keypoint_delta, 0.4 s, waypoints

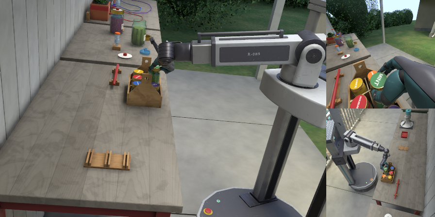R 36 577 1539, -50 73 46, 69 1 73, 41, tips 14 17 122, 24 74 123, 5 73 122, -8 28 65, -17 31 56. Base. Camera 1523, 6 45 89, 99 -12 0

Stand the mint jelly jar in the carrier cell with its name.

R497542501514504508493503487t503522495i499490498m500490497r500500498l501500501 B500500500
